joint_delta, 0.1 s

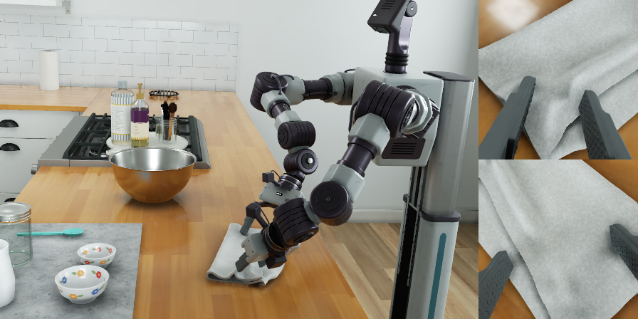R joints 92 -17 -110 95 -46 -40 -35, 454 275 931, 48 52 -71, 74 -67 1, 104. L joints -61 125 -9 75 37 48 -93, 510 448 937, 28 -64 -72, -91 -41 0, 45. Torso joints 741. Camera 681 1613 1510, -11 -96 -27, -99 10 5

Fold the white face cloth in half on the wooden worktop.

R499501499499502502499501 L483497511496500492499500
